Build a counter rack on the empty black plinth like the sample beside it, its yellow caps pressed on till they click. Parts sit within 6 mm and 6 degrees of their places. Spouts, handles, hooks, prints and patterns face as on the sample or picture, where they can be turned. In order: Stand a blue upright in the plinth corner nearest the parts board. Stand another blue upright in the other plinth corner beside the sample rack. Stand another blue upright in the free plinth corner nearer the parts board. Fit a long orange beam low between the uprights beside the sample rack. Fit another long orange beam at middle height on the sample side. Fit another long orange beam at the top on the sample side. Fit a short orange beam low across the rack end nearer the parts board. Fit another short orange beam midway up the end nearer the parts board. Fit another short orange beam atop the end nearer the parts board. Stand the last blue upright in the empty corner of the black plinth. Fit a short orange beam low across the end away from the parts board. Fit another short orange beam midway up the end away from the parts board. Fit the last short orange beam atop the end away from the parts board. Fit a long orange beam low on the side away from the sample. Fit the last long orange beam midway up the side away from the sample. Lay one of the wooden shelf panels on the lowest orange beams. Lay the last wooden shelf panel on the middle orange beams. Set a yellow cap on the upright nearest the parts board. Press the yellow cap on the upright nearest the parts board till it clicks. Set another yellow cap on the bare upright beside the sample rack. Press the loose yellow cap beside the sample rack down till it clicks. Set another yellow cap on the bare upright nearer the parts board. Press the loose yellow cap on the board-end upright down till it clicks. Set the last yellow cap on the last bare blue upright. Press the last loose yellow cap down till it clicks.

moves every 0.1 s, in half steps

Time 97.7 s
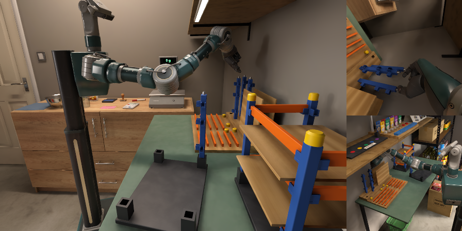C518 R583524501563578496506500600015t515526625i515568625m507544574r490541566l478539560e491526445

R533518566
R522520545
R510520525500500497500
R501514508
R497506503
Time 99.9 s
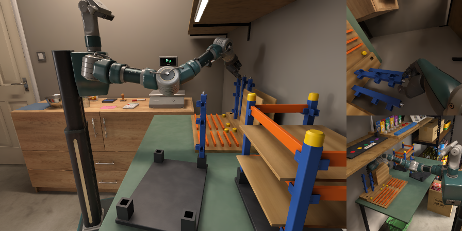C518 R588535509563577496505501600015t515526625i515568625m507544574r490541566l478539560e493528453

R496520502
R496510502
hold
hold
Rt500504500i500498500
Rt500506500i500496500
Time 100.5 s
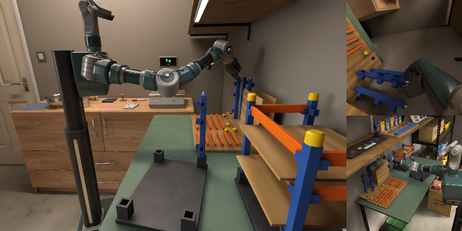C518 R588537509563577496505501600014t515527625i515568625m507544574r490541566l478539560e492530452

Rt500506500i500496500
Rt500506500i500495500
Rt500505500i500495500
Ri500497500
Rt501513495i502488496m500500499r500500499l500501499
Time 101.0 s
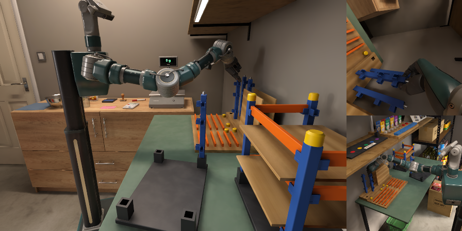C518 R588537509563577496505501600005t515533625i515563626m507544574r490541566l478539560e492530452

Rt503525489i504476490m500500497r500500497l501500497
Rt504534483i506467483l501501497
Rt504533484m500500497r500500497
Rt504533484m500500497r500500497l501500498
Rm500500497l500500498
Rm500500497r500500497l500500498
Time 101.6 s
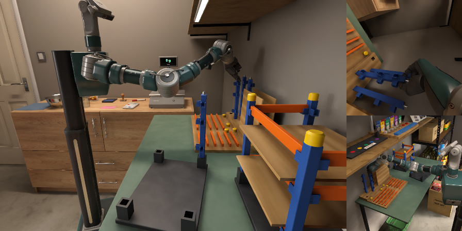C518 R588537509563577496505501600002t515535624i517561625m507544568r490540561l479540555e492530452

hold
R497488500m500500497r500501497l500501498
R497474500
R496450502500500500500m500500497r500501498l500501498
R492436501
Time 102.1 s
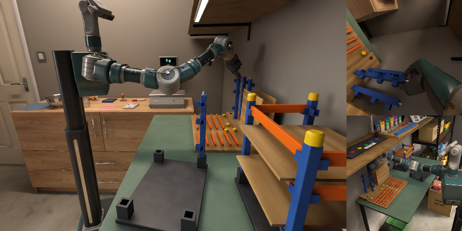C518 R588531509563577496505501600002t516535624i517561625m507544564r490541557l478541552e493528453

R484434488498504499500
R473448474498508499500m500501499r500501499l500501499
R457466449498514499500e489500445
R444480430497520497500e478514422
R433490418496524499500e468518412
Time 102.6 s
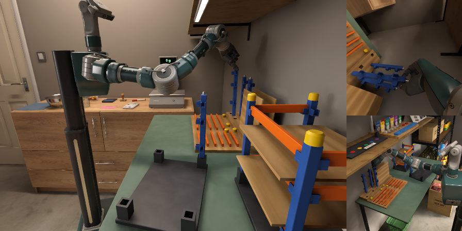C518 R580521499564576489515502599003t515535624i517561625m507545563r490542556l478542551e491525443

R430496416496526499500
R429498417496528499500
R429500417496528499500
R427500416496528499500
R427502416494530500500
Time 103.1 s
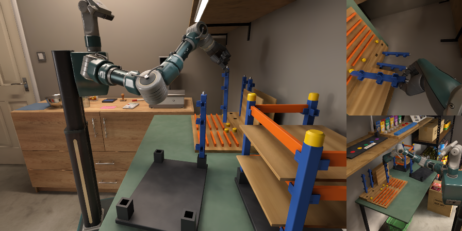C518 R562521476560575471538505592003t515535624i517561625m507545563r490542556l478542551e479529421

R427500416494532500500
R427500416494532500500
R427500416496532499500
R427502416496532499500
R429502417496532502500
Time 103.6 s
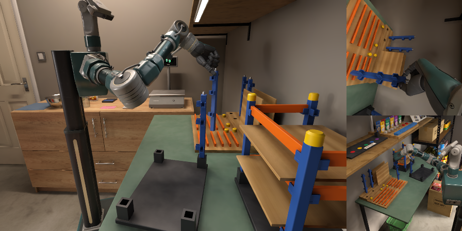C518 R542521450549572451565508576003t516535624i517561625m507545563r490542556l478542551e464527403

R430500416496534502500
R433500415496534502500
R434502414493534502500
R436500412493534502500
R437500411493536502500
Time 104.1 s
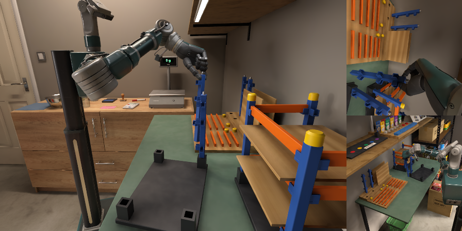C518 R524522426530570435585512552003t516535624i517561625m507545563r490542556l478542551e443517390

R440498408493536502500
R444500406495538503500
R452500403495538503500e418444487
R463498399495536503500e431458493
R476494394496534502500t505533484i505467483r499501499
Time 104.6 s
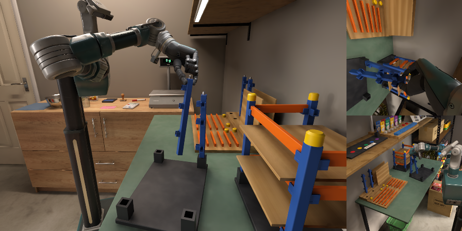C518 R512522403508567426596515524003t516535624i517561625m507545563r490542556l478542551e421502385

R487494390496532502500
R496494388495530503500
R505494390495528503500
R512490391496528502500
R518490391496526502500
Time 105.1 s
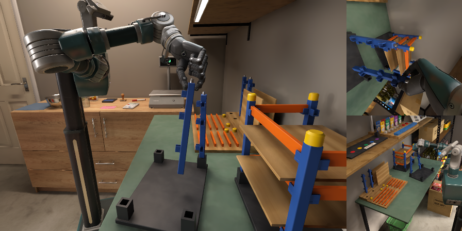C518 R511520371484565425598518495003t517535624i516561625m507545563r490543556l478542551e417498385

R521492394496524502500
R521492399496522502500
R521494409496518502500
R519496421497516500500
R515500437497514500500t502533484
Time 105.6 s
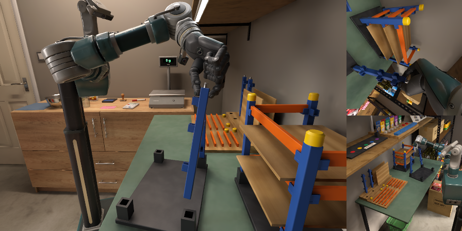C518 R515520346470563428595519477003t517535624i516561625m507545563r490543556l478542551e427505386

R511502451497510500500
R505506470499506502500
R502506486
hold
R499500502497500500500
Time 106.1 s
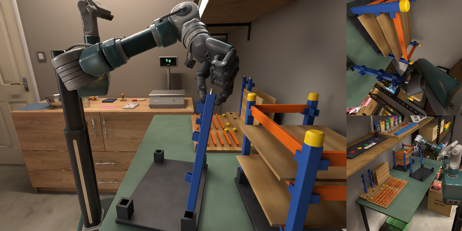C518 R517521340467562429594520473003t517535624i516561625m507545563r490543556l478542551e433509386

R497498503
hold
hold
hold
Rt501533484
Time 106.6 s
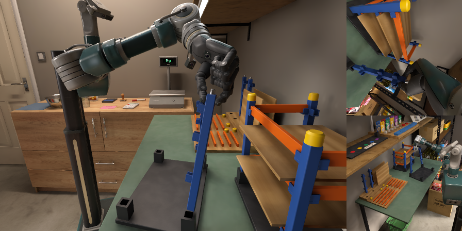C518 R517521340466562429594520473003t517535624i516561625m507545563r490543556l478542551e433509386

hold
hold
R496500502500498500500
R493502502500496503500
R492504501500494503500
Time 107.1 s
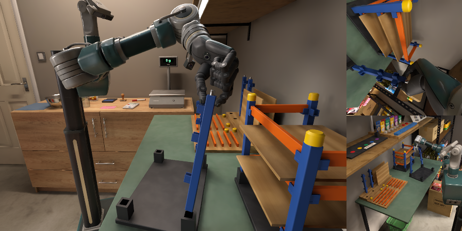C518 R517522340467562428594521474003t517535624i516561625m507545563r490543556l478542551e432509386

R492506501499492504500
R492506501
R493508502499494502500
R500506506499496502500
R506504508
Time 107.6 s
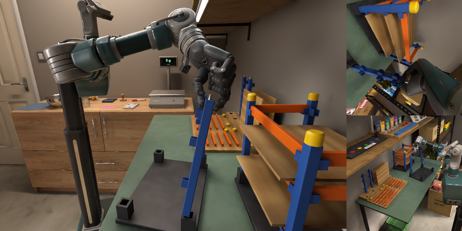C518 R516524340469560426595522479003t516535624i516561625m507545563r490543556l478542551e428505386

R512504510
R514504512
R509504511t501532485
R503502508
hold
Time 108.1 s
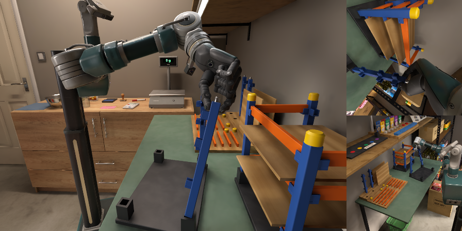C518 R519526341469560426595522479003t516535624i516561625m507545563r490543556l478542551e432509386

hold
hold
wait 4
R489496498502498494500
R478494492504498490500
R463492481507500485500
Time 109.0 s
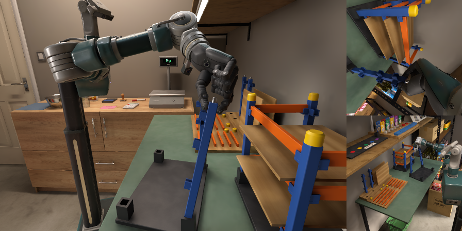C518 R517526340473562427596518480003t516535624i516561625m507545563r490543556l478542551e428505386

R457492479510500482500
R454496476511500481500
R455500479511500481500
R460506482512500484500
R469512484509500487500
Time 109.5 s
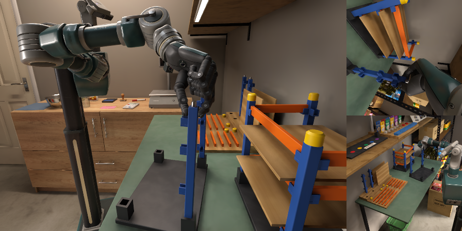C518 R507526334483573433598504480003t516535624i516561625m507545563r490543556l478542551e412494386

R482520493
R491524498501500496500
R497526503
R497522503
R497516503
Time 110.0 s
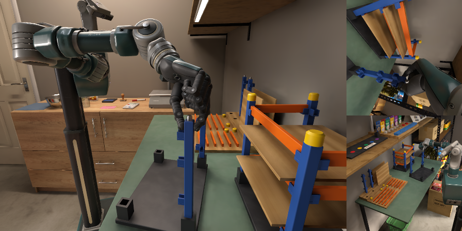C518 R506533333486574434598502480003t516535624i516561625m507545563r490543556l478542551e408494386

R499510502
hold
hold
hold
Rt500525490i504474488
Rt500509497i501491497
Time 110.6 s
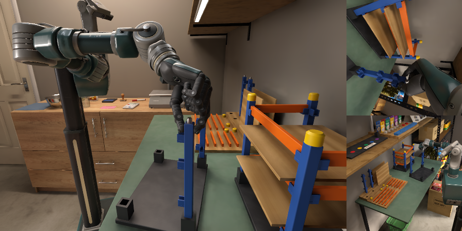C518 R506533333486574434598502480003t516535624i517562625m507545563r490543556l478542551e408494386

Rt500499500i499500500
Rt500499500i499501500
Rt500499500i500501500
Rt500498500i500502500
Rt500493500i500505500m500500502r500499501l500499501
R497498503t500492500i500506500m500499506r500499502l500500503
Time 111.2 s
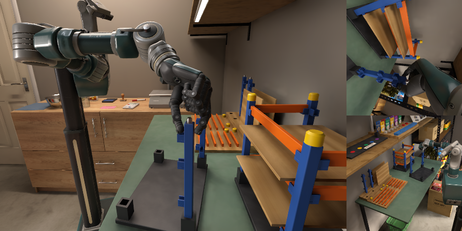C518 R506534333485574434598502480010t515530624i516566626m507545563r490543556l478542551e408494386

Rt500495500i500503500m500498507r500498506l500499503
Ri499500500m499499507r500499504l501498506
Rm499500505r501497504l501499503
Rm500500502r501498503l500500503
Rm500500502r500499503l500500502
